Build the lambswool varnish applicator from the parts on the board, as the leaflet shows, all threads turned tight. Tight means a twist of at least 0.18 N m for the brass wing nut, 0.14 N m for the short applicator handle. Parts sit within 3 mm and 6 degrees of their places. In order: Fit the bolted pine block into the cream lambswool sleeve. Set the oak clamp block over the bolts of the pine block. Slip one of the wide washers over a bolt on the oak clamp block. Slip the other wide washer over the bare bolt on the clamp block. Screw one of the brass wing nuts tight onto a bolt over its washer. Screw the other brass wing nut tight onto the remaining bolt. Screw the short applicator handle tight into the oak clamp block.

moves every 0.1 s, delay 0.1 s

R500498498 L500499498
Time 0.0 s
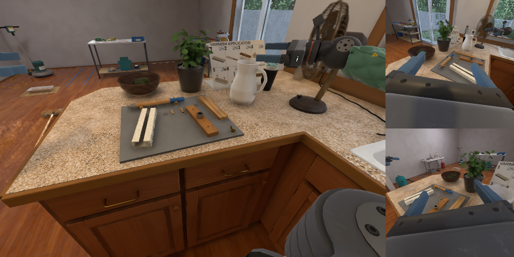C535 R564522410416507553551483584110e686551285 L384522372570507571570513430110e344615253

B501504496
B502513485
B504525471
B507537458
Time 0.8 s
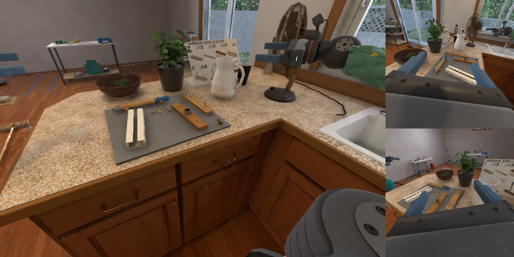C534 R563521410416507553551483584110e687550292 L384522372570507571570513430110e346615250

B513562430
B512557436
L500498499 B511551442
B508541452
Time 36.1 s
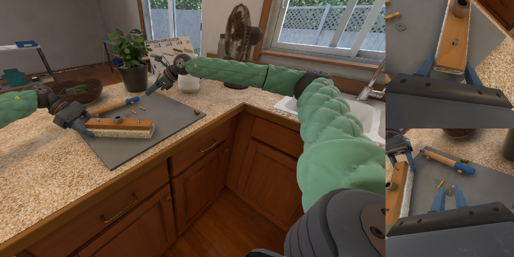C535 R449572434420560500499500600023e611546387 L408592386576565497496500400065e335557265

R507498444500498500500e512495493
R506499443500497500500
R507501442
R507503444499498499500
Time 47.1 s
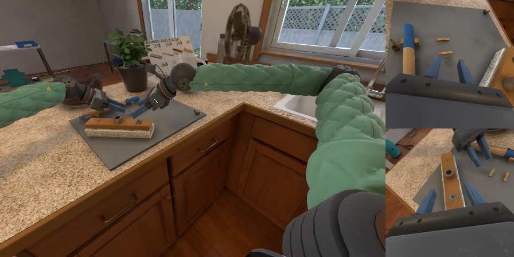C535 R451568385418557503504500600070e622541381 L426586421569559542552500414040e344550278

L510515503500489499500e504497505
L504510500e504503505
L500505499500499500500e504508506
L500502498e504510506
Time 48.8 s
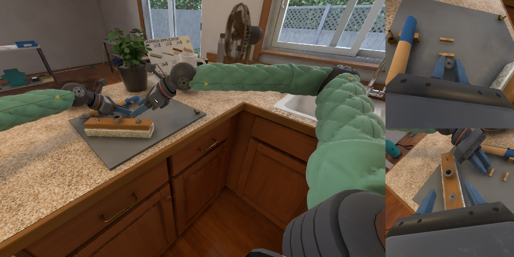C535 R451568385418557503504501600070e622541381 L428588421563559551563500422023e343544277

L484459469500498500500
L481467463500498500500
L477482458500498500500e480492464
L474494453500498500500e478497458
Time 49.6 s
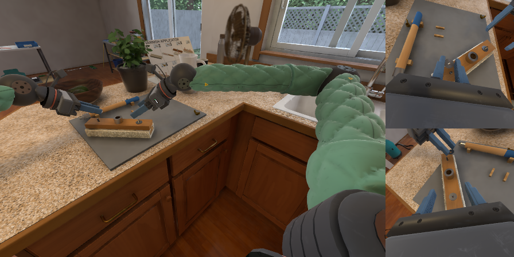C535 R451568385418557503504500600070e622541382 L412573390559559555568500427023e327533245

L495503487e497507494
L498500495e499506500
Le501505505
hold
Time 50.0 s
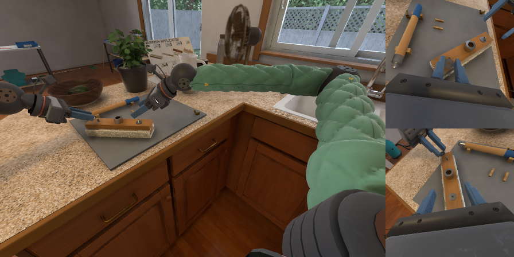C535 R451568385418557503504500600070e623541382 L409574384559558556569500428023e324534238

hold
hold
hold
hold
L507500505
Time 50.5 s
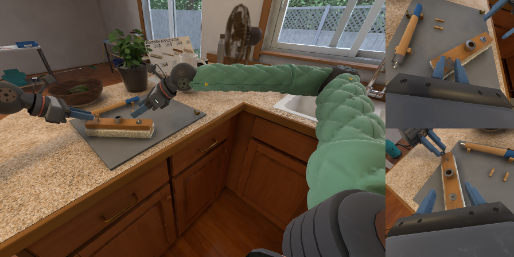C535 R451568385418557503504500600070e623541382 L409574384559559556569500428023e324533238

L513501510
L511501508
hold
hold
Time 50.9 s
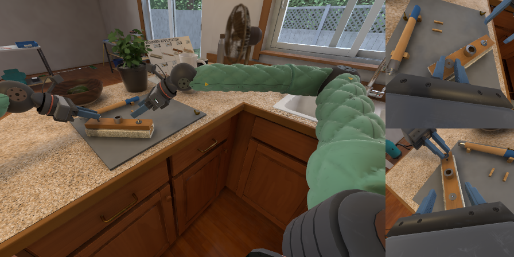C535 R451568385418557503504501600070e622541381 L413575387559559556569500428023e326533242

hold
hold
hold
hold
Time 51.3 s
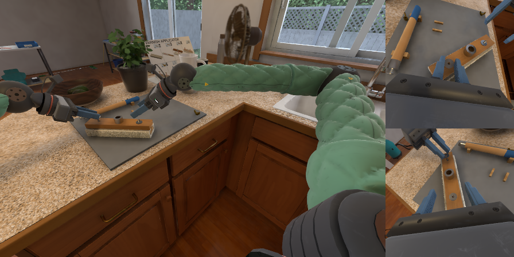C535 R451568385418557503504500600070e623541382 L413575387559559556569500428023e326533243

hold
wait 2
L500499499500500501500
L500501499
L500503499
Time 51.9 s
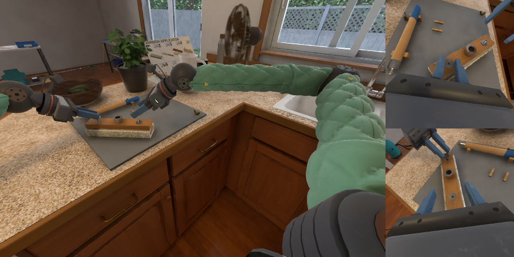C535 R451568385418557503504500600070e623541381 L413575387559559556569500428023e326532243

L500504498
L500504498
L500504498
L500504498
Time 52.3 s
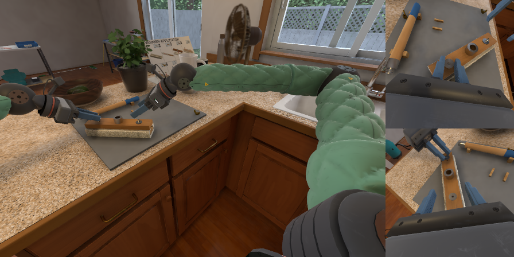C535 R451568385418557503504500600070e622541381 L413577387558559556569500428023e326533243

L500502499
hold
hold
L500498498501500500516
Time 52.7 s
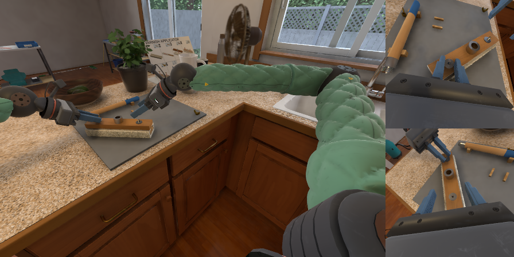C535 R451568385418557503504500600070e622541381 L413579387558559556569500428023e326534243

hold
hold
hold
hold
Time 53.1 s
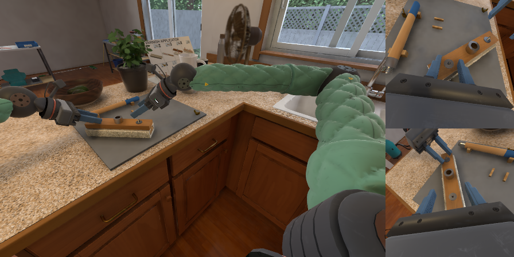C535 R451568385418557503504500600070e622541381 L413579387558559556569501427039e326534243

R497503499 L500491499499500500500
R492509499501501500500 L500479500498500501477
R492510498 L499469509495499505500
R496504498 L499468522491498510500
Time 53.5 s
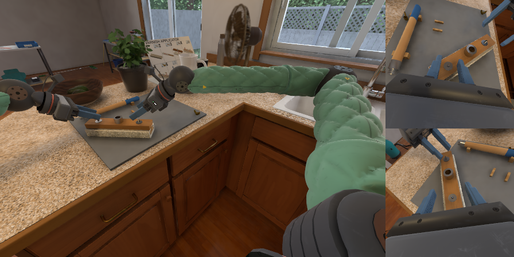C535 R449571385418557504504500600070e621541382 L412573388557561555569500428027e326532243

L501475536488498513500
L501489547487498513500e539468560
R500499499 L499500553487497513500
L498502555487497514500
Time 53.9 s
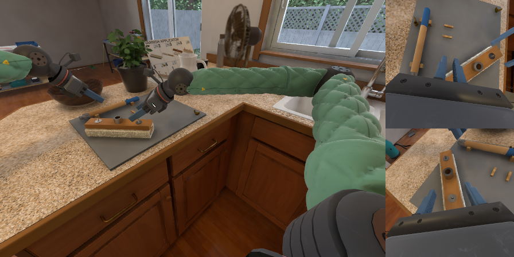C535 R449572385418557504505500600070e620542383 L412566406544579543571499430016e338516261

L498502553488497513500
L499500554488497513500
L499500550488497513500e564511567
L500499547488498512500e565530566
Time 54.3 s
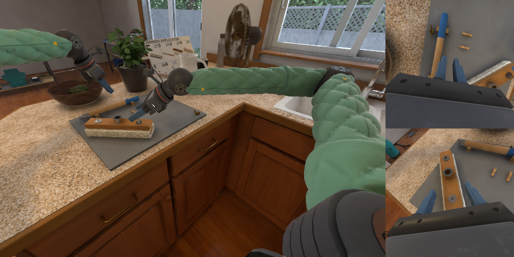C535 R449572385418557504505500600070e620542383 L412567429526592528574500432016e360509287

L498503541489498511500e566540563
L498512532490498510500e565540554
L498517524491498509500e566537547
L498519520491498509500e575536543
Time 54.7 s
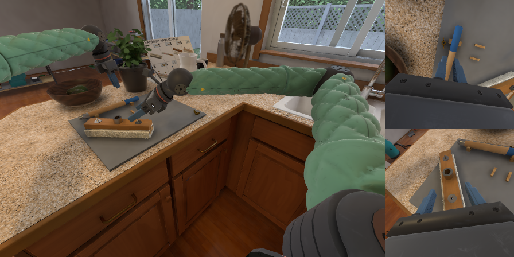C535 R448572385418557504505500600070e619542382 L411571447510599510576499434016e390523314

L498521513492498508500e574531537
L499523505493499507500
L498515499496499505500
hold
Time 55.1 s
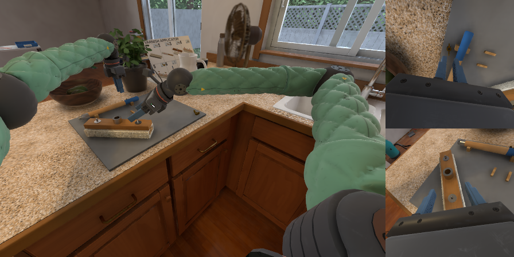C535 R448572384418557504505500600070e619541382 L410579452501600500577499436016e406530323

hold
hold
L500500496
hold
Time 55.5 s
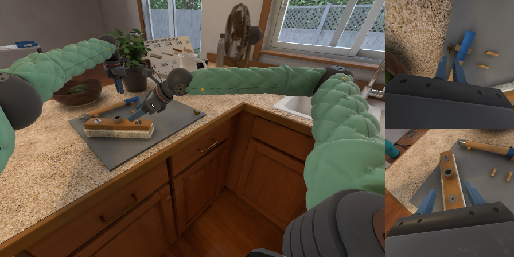C535 R448572384418557504505500600070e619541382 L410579452500600500577500436016e409531324

hold
hold
hold
hold
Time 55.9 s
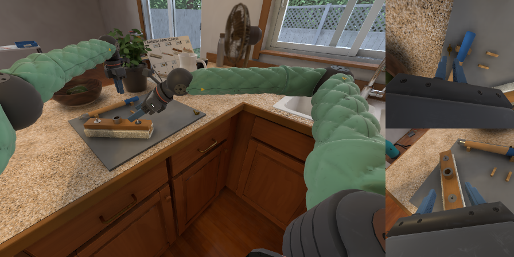C535 R448572384418557504505500600070e619541382 L410580452500600500577500436016e409531324

hold
R499498498
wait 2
R493505498 L499508495500497500500
R487513498 L498518494501494500500
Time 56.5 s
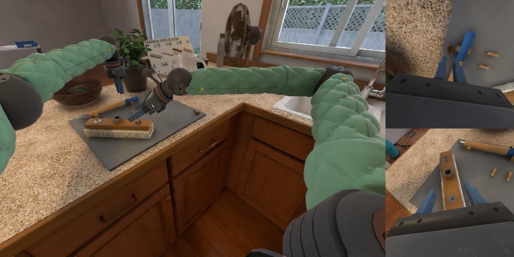C535 R448572384418557504505500600070e619541382 L410580452500600500577500437016e409531324

R486518499 L498520495501494500500
R491520499 L499514496
R497517498 L501509497
R500513497e495503502 L501508496
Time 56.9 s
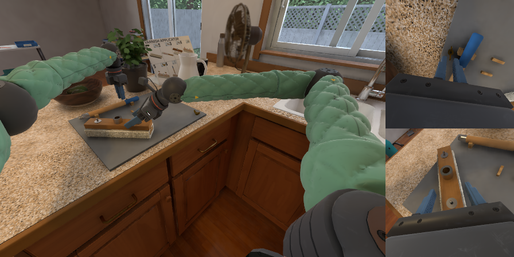C535 R444581385418557504505500600070e614544385 L410588451500600501581500442016e405534323

R500506498e495502502 L500508496
R499501498500500499500 L499508496
hold
hold
